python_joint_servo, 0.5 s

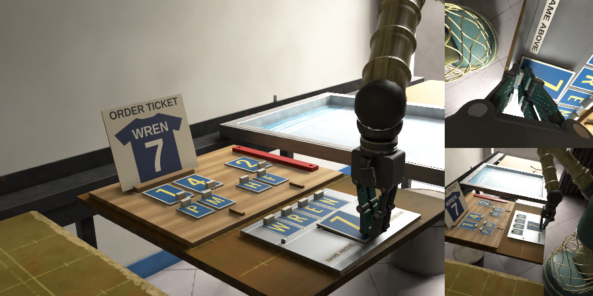R joints 130 34 53 136 106 64 22, 485 -84 38, 1 -7 -100, 91 -42 4, 9. Torso joints 479. Base. Camera 412 830 471, 36 -88 -30, -93 -36 -5
arm.servo_j([2.275, 0.587, 0.933, 2.378, 1.850, 1.110, 0.389])
arm.gripper.move(0.009)
torso.move(0.479)
base.move(0.000, 0.000, 0.000)

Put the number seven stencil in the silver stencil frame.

arm.servo_j([2.254, 0.638, 0.930, 2.385, 1.838, 1.067, 0.362])
arm.gripper.move(0.000)
